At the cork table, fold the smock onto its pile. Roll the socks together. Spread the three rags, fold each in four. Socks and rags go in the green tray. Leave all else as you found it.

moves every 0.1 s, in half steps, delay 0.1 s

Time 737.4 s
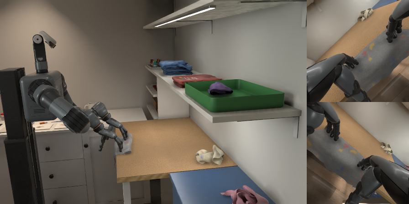C512 R431651633497600499599503513096t517489622i529604624m506605624r482605621e410581542 L434651678498600500400498501096t517512622i529396624m506396624r482395621e345615741

hold
hold
Lm500502501
hold
hold
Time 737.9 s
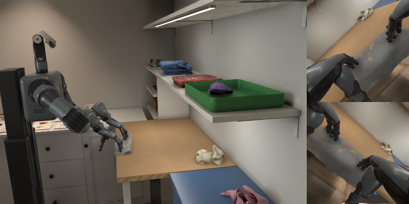C512 R430651633497600499599503513096t517489622i529604624m506605625r482605621e410581542 L434651678498600500400498501096t517512622i529396624m506396625r482395621e345615741

Lm500501501
hold
hold
L500506502
Lm500500501
Rm500498500
hold
Lm500499500
hold
hold
hold
hold
Lm500498499
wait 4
Lm500498501
hold
hold
hold
R506504500 L506506502
R512502501 L510504503
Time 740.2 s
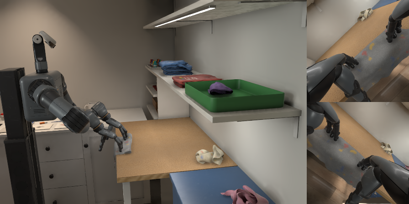C512 R430651633497600499599503513096t517489622i529604624m506605625r482605621e410581542 L434651678498600500400498502096t517512622i529396624m506395625r482395621e345615741

R516502501 L514504503m500497500
R520504503m500501500 L516506503
R520504503m500503500 L516506503m500497500
R520502503m500505500 L516506503m500496500
R522502503m500506500 L516506503
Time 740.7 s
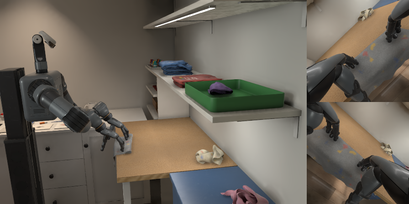C512 R433651634497600499599503513096t517489622i529604624m506600625r482605621e411581543 L436651678498600500400498502096t517512622i529396624m506396625r482395621e347615741

R520502503m500506499 L516506503
R518502501 L516506503
R520502501m500505499 L516504503m500495499
R520502503 L516504503
R518502503 L516506503
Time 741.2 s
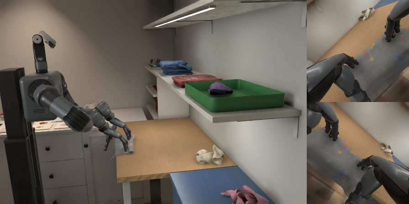C512 R438651634497600499599503513096t517489622i529604624m506605624r482605621e412580543 L440651679498600500400498501096t517512622i529396624m506396625r482395621e350615740

R516502503m500502500 L516504503
R518502503 L516504503
R518502503m500501501 L516504503m500498500
R518502503 L516504503
R518504501m500501501 L516504503m500499500
